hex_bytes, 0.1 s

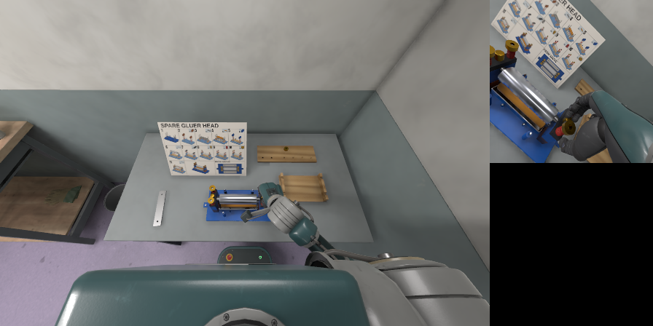R 75 631 199, 1 100 0, -16 0 99, 35, tips 15 21 124, 23 71 125, 6 72 126, -10 41 66, -22 39 59. Base. Head 0 60. Camera 797, 0 86 51, 100 0 0

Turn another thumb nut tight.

7FF80180C801804558A2D800800800800800800800800800800800800800800800800800800800800
